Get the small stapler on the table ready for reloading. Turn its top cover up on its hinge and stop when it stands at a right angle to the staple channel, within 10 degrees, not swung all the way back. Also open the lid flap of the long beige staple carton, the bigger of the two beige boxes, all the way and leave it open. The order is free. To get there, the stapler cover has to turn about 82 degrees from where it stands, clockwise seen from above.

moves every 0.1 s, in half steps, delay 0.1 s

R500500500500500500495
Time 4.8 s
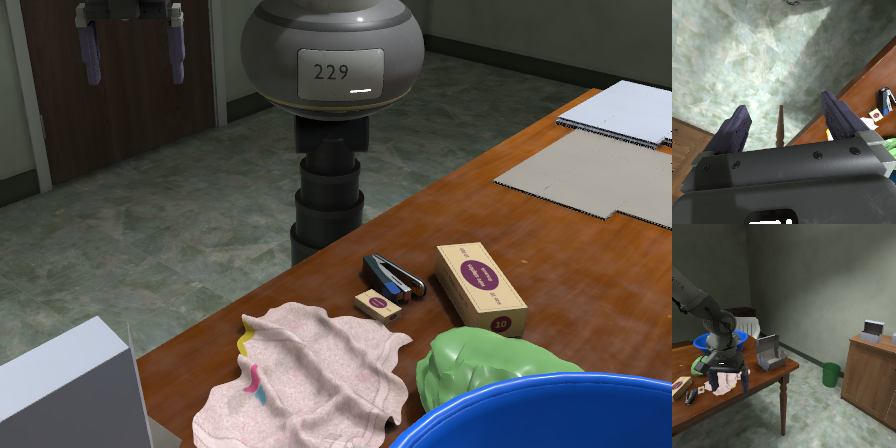C529 R439580486500600500600500510094e471461537

R511504496498498500500
R527510489494496499486
R553520477487492495500
R578530466481490494476
R598538457477486492500
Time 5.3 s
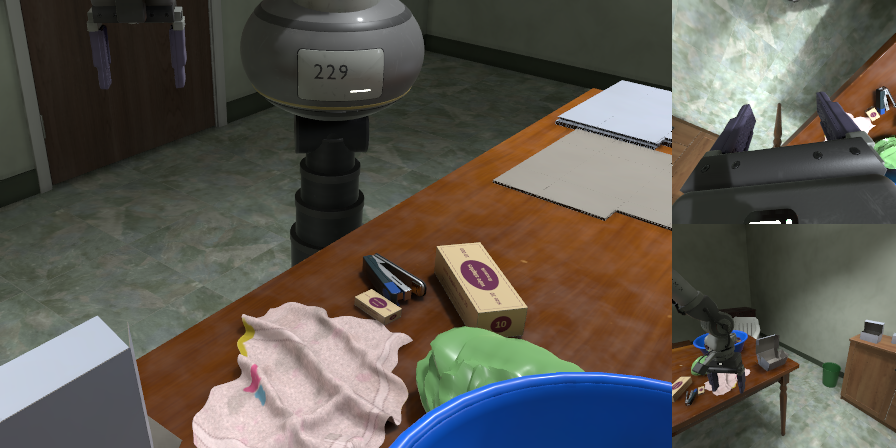C529 R442581485501600497599500512080e471461537

R611542452475484491489
R615544448473484491500
R617546449471484491490
R619546449471482491500
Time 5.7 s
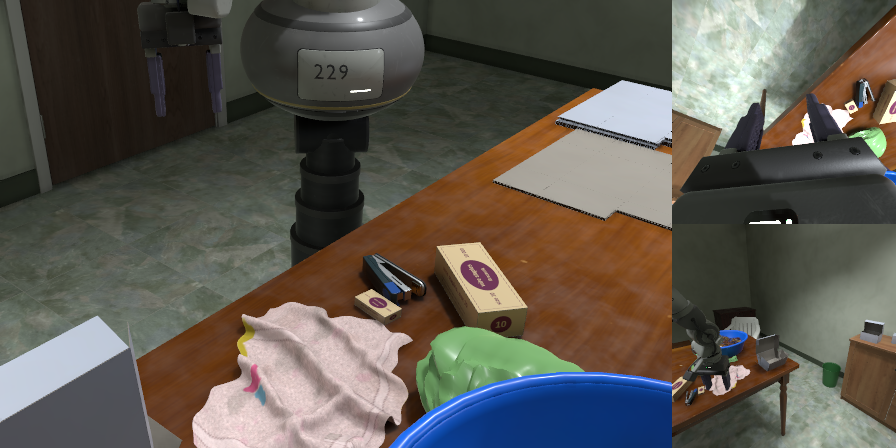C529 R459588477506599485598497520058e472462535

R619546449471482491489
R619544449471482491500
R619544449472484489489
R619544449472484489500
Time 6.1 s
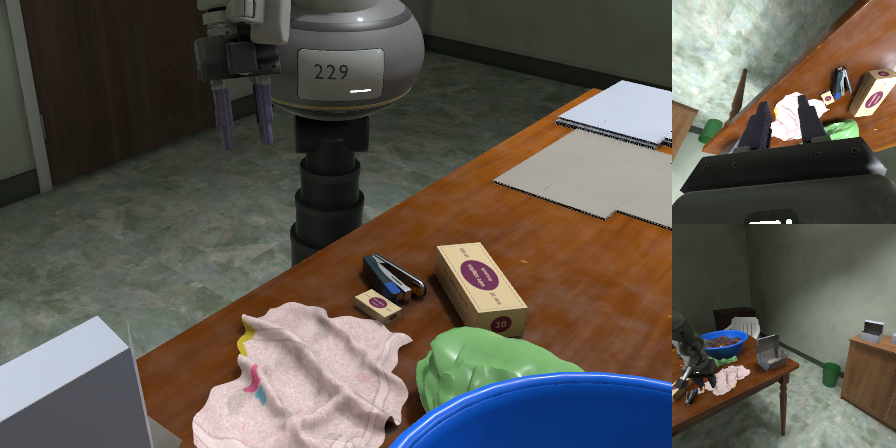C529 R478595469513595471595497530037e470467530

R619544449472484489490
R621544450471482491500
R621542450469482490492
R621544450469482490500
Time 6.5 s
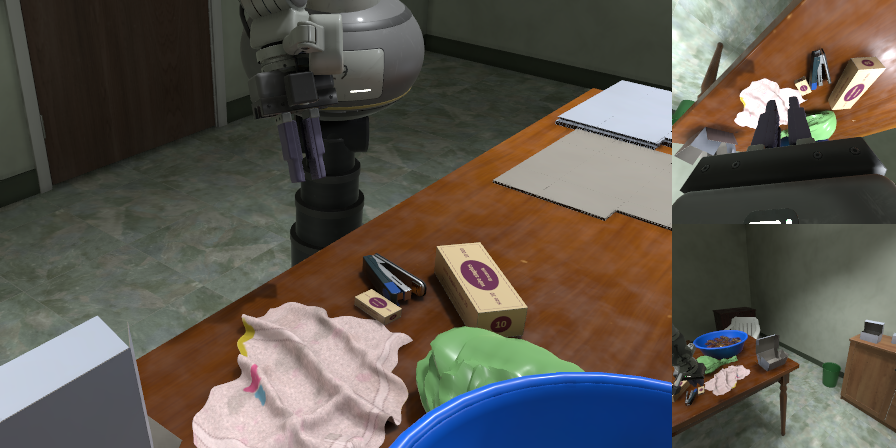C529 R497603461521588458592497539016e468477523

R619544451472484489494
R608550455473484491500
R588558464479488492500
R559562477485492495500
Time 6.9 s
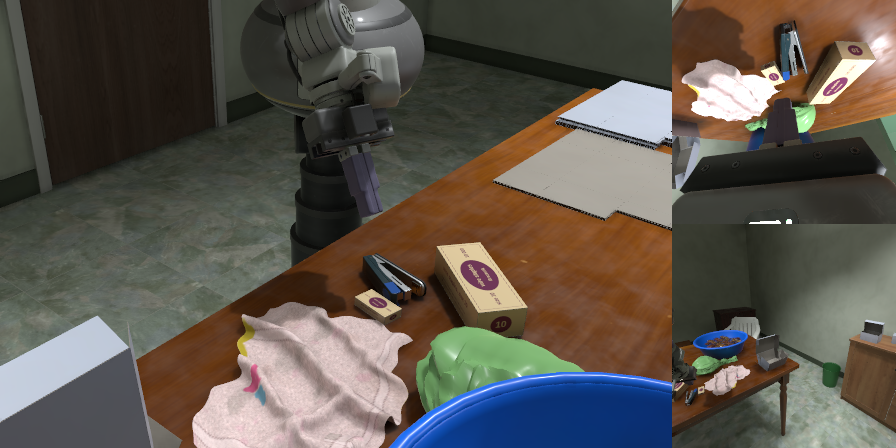C529 R516610453530580448588499548000e468491515

R533560488
R513546496e488556488
R502528500e487536495
Re488518500
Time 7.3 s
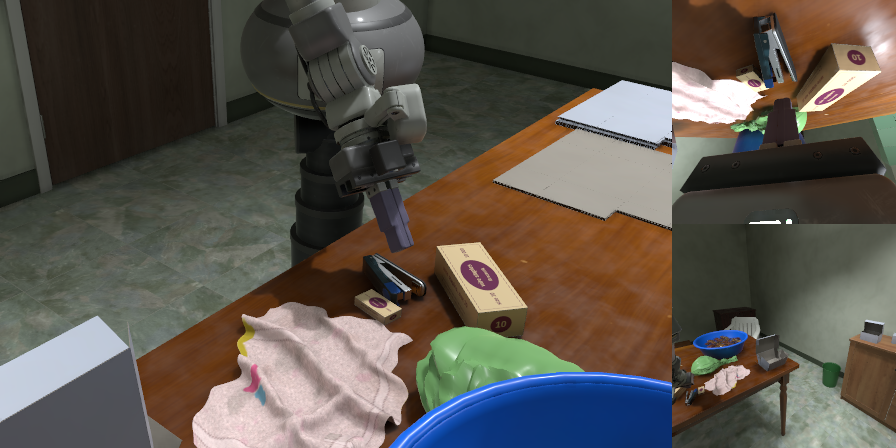C529 R524620450533576444586500551000e468504510

hold
hold
hold
R504514503
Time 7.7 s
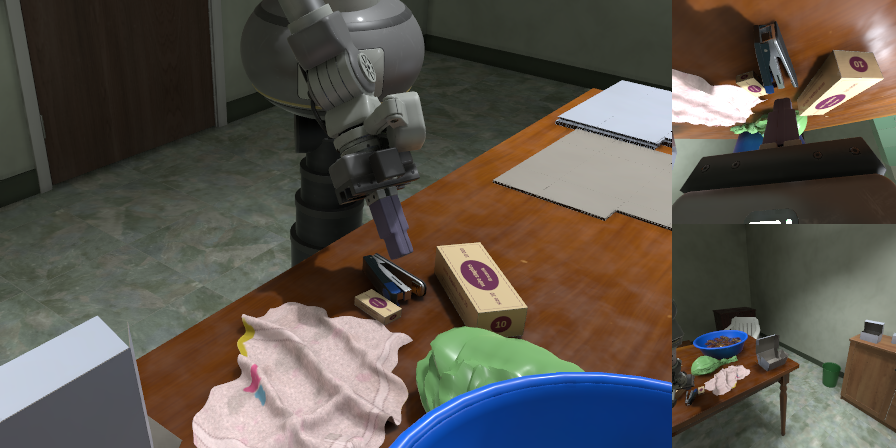C529 R524621450533576444586500551000e467506510

R503528505
R505536505
R501534504
R499524506
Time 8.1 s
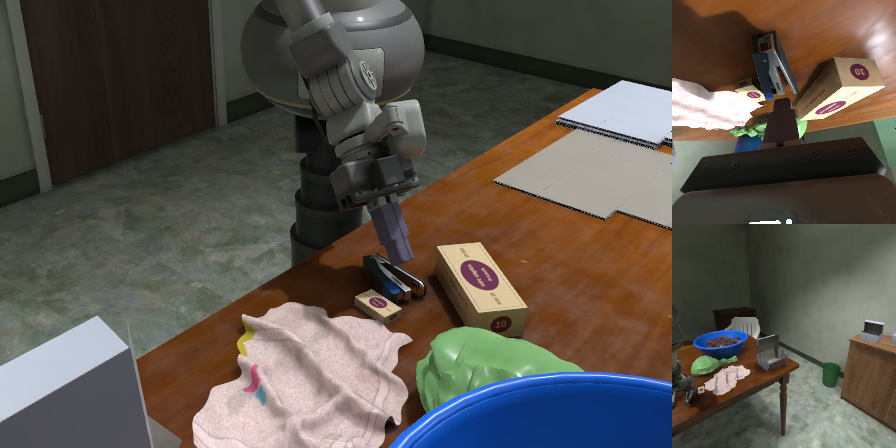C529 R524625450533576444586500551000e467509509

R494514511
R490506521
R486502530
R485500538
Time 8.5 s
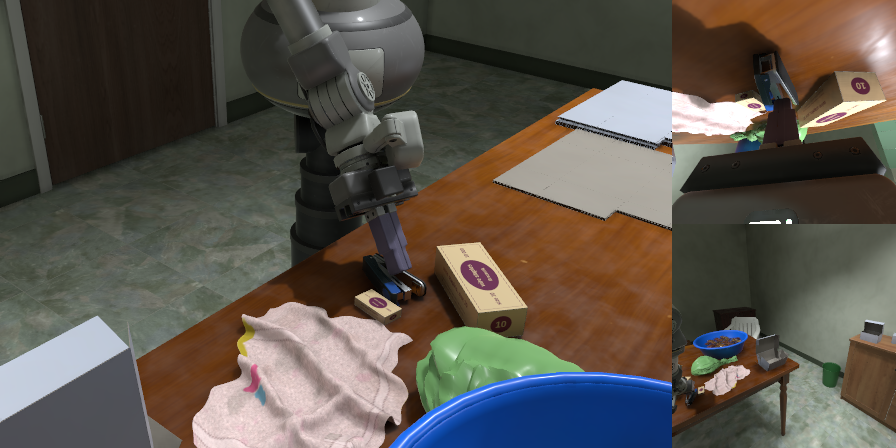C529 R524628452533576444586500551000e466512509

R484500544
R484500544
R484500540
R489500526
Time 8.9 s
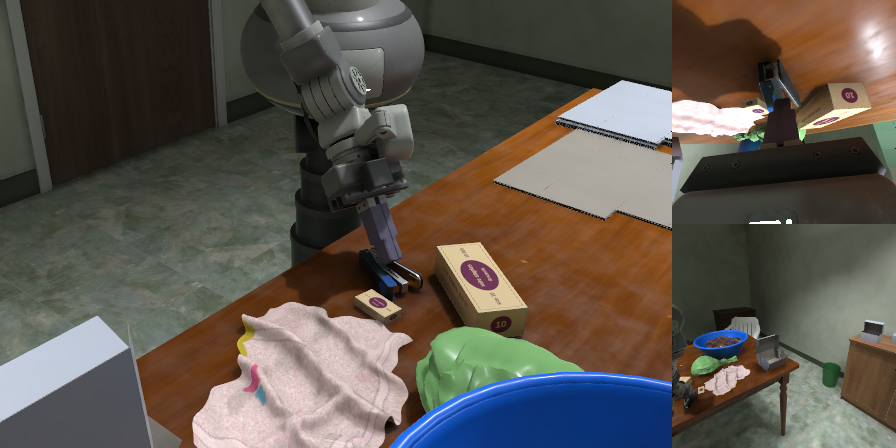C529 R521628458533575443586500551000e462511511

hold
hold
hold
R506498489500500502500
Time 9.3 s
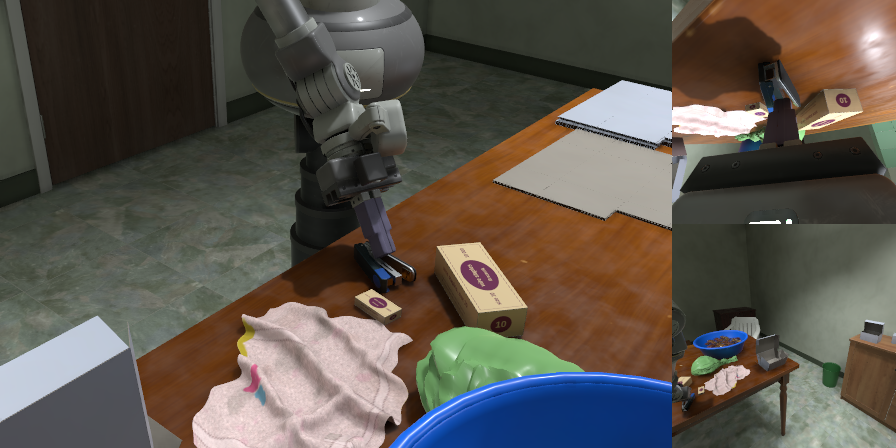C529 R520628462533575443586500551000e460511512

R513498476499502504500
R518498467499504508500
R519500465499504508510
R513504476499502506508
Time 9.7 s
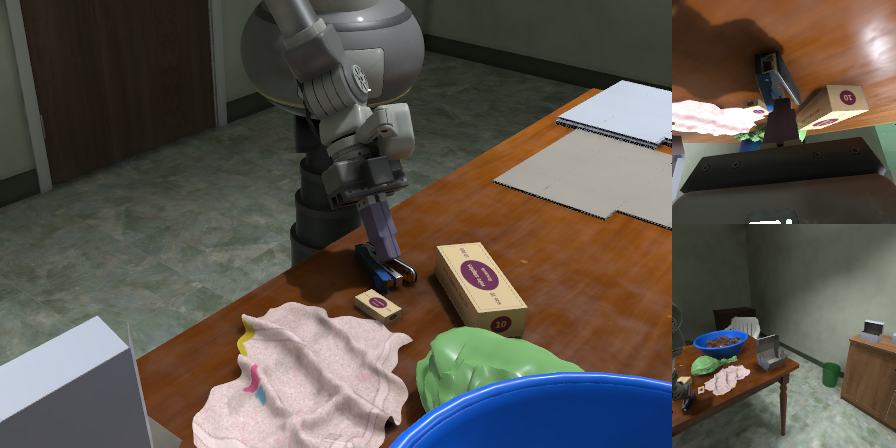C529 R522628458531576443586502550000e464510510

R505510485499502504513
R497510495500506502500
R494506497500510500522
R492506499502514498500
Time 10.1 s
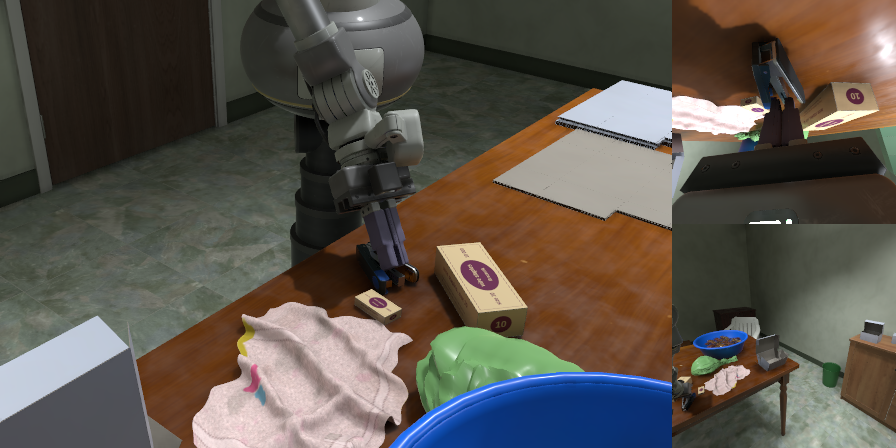C529 R523629455528576442587505548008e469510508

R491506496502516498512
R487506495503518494500
R485508495503520493508
R481508494504522491500
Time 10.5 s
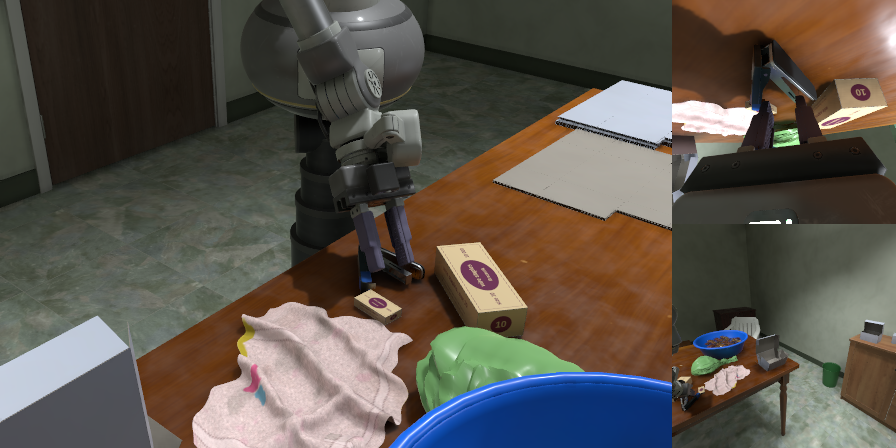C529 R521629455525576440591502540038e470510508

R480508496503524493509
R482508499503524494500
R484508501503524496508
R484506501502524498500e502506498
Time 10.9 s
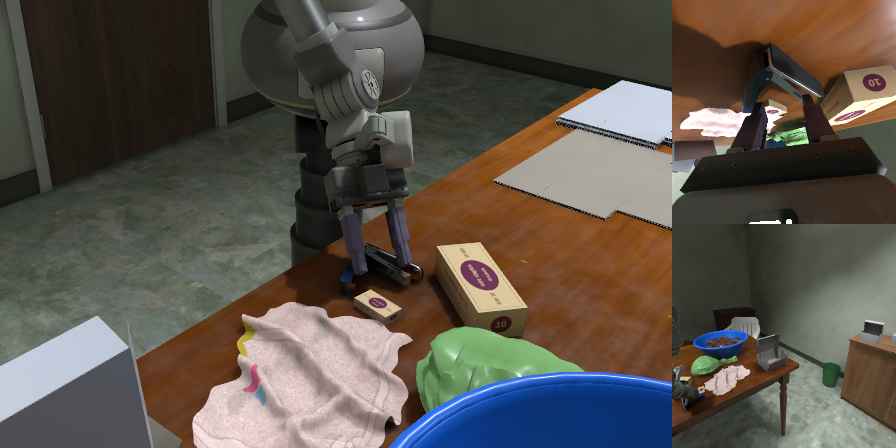C529 R518629454521576439596497529055e468511508

R484502501500524500508
R485502503500526500500
R485500505500524502507
R485500505500524502500
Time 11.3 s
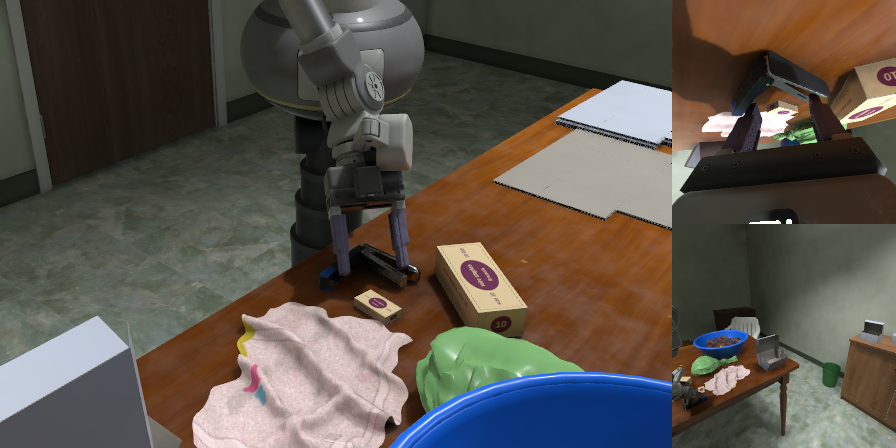C529 R516630454512576437599497515070e469512508

R484500507500524502507
R484500507500524502500
R486500508500524500505
R488500508500524500500
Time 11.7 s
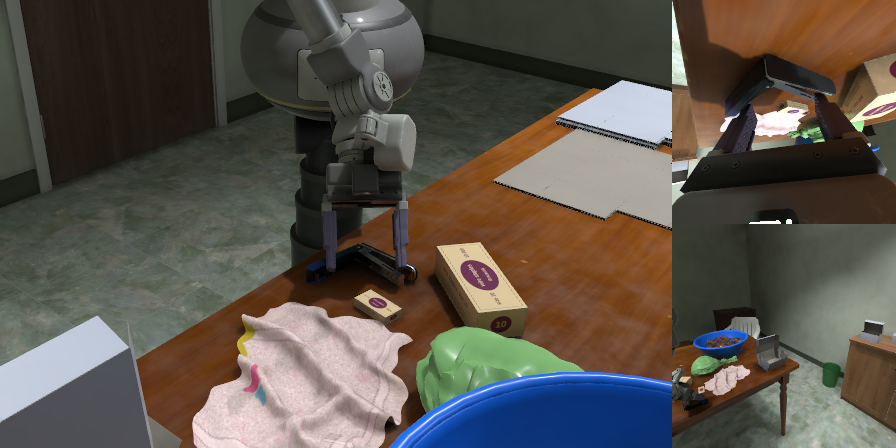C529 R513630455503576436600497502082e471512507

R488500510500524500500
R490500510500522502500
R490500508502520502500
R493500507502516500500
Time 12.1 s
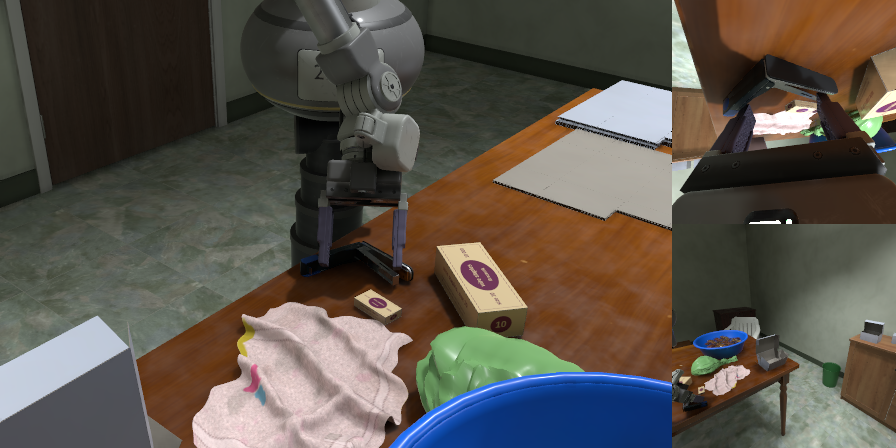C529 R511630457495576436599498489083e473512506

R495500505500512500503
R497500504500508500500
hold
hold
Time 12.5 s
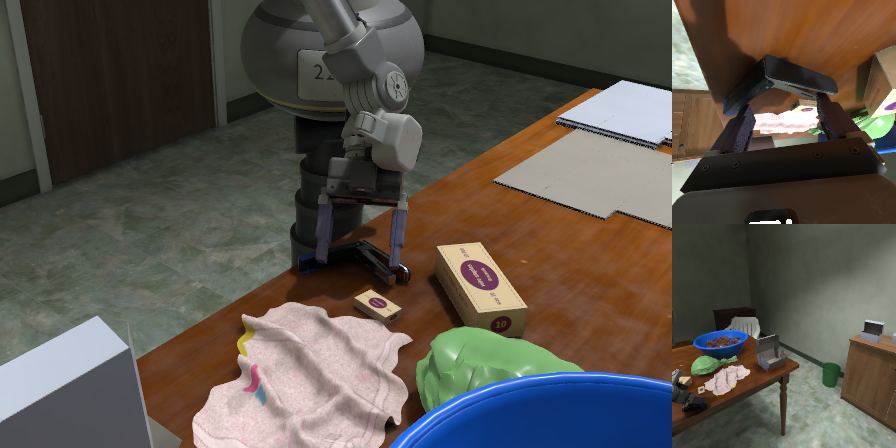C529 R511629458490577436598498482085e474512506

hold
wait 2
R500486500
R502468500e495474507
R509442496500496500500e498452512
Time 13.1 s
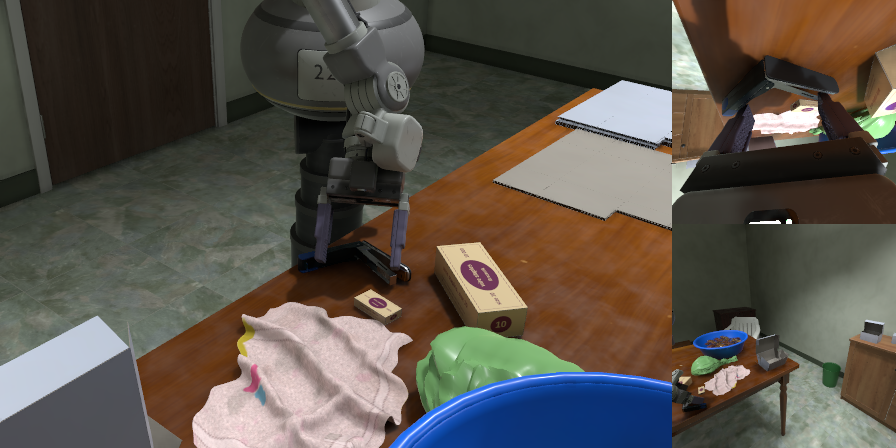C529 R510629458490577437598498482086e475512506

R522430492498492500494
R557442478496482501500
R590466464494474501490
R618488455493466503500e561506481
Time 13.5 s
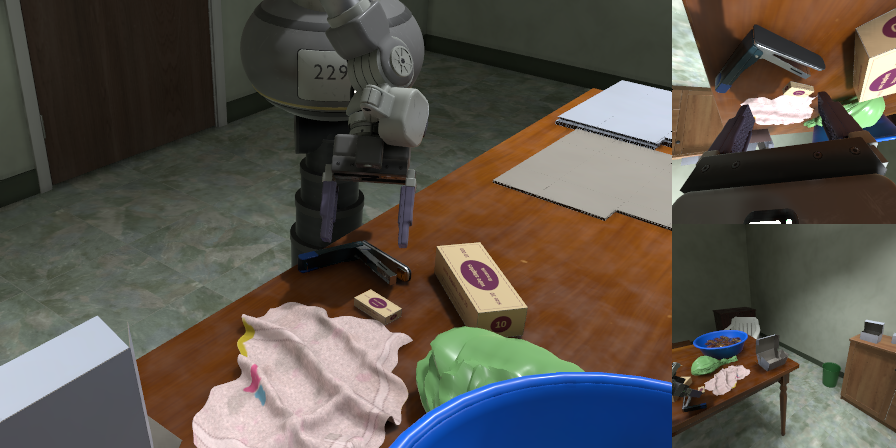C529 R514620456492576436599498485082e475503508

R627498453493464503496e563518479
R626502457493462503500
R618502457494464501500
R598504465494470501500
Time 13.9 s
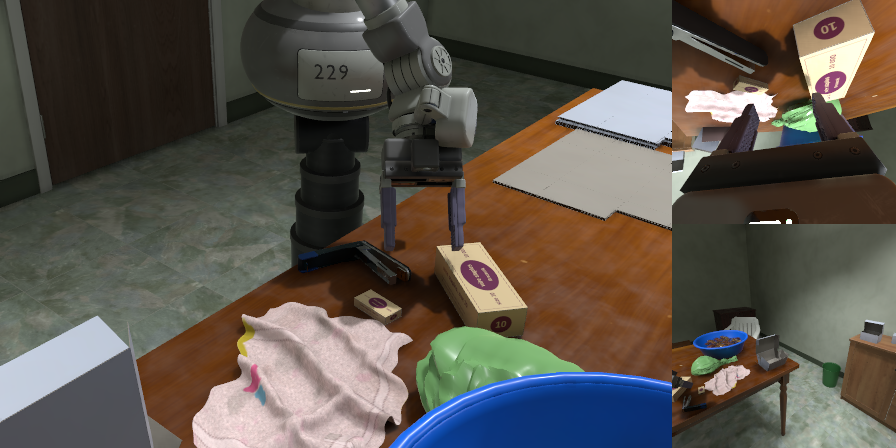C529 R533619449504574433600499505072e486505504

R574502473496478499500
R545500486496486499500
hold
R508500500
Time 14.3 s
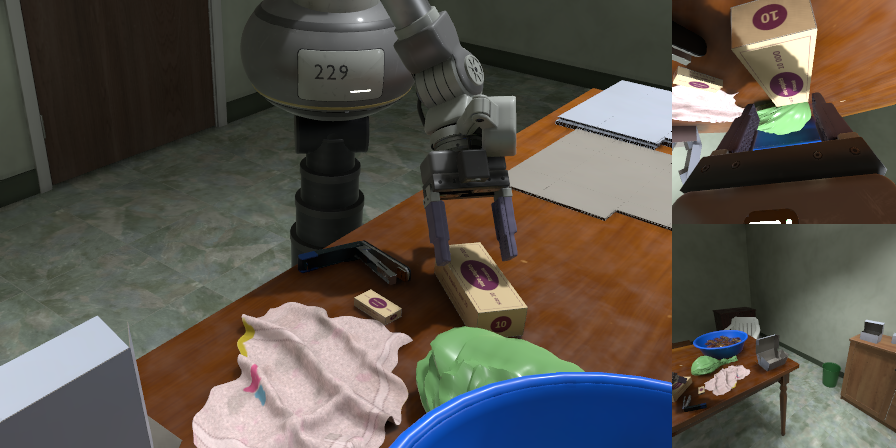C529 R546619444513572432598500519072e494508503

hold
R500500500
hold
R502506502
R504518503
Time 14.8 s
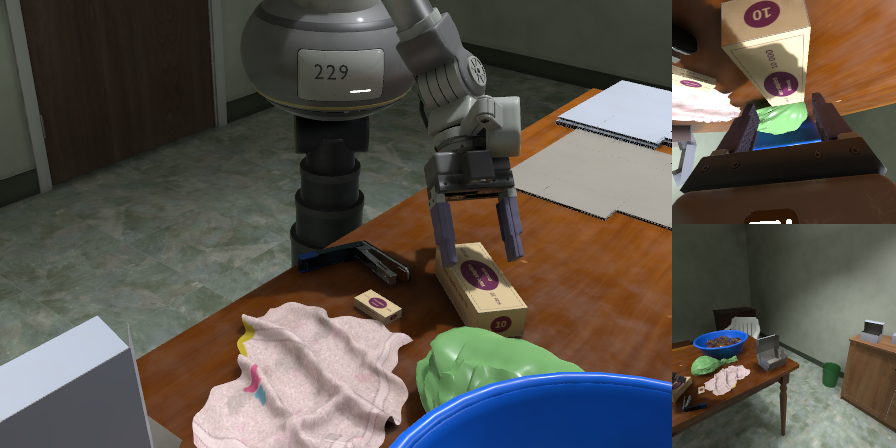C529 R548619444514572432598500520072e494508503

R505530505500502500500e501530494
R504534503e501532494
R502534502e501534494
R500532502500500500500e499530496
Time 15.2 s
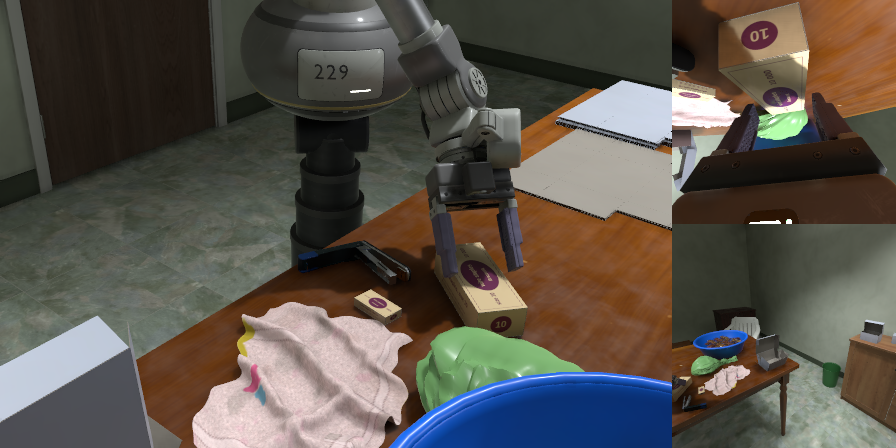C529 R548624444513572432598500519072e494512502

R500526502
hold
hold
hold
